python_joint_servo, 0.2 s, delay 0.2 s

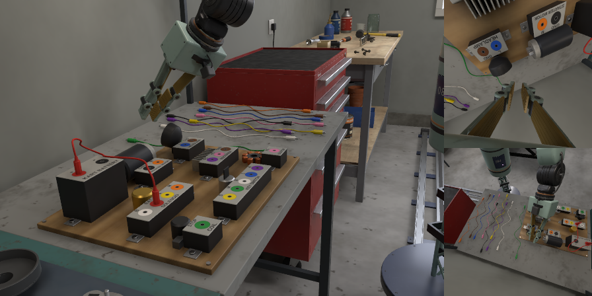R joints -8 53 102 -105 28 -5, 995 -15 131, 54 -38 -75, 82 45 37, 22. Torso joints 260. Base. Camera 1008 1030 397, -17 -92 -34, -98 20 -5
arm.servo_j([-0.142, 0.929, 1.772, -1.831, 0.484, -0.082])
arm.gripper.move(0.022)
torso.move(0.260)
base.move(0.000, 0.000, 0.000)

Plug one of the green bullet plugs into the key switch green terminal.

arm.servo_j([-0.035, 0.964, 1.734, -1.905, 0.422, -0.494])
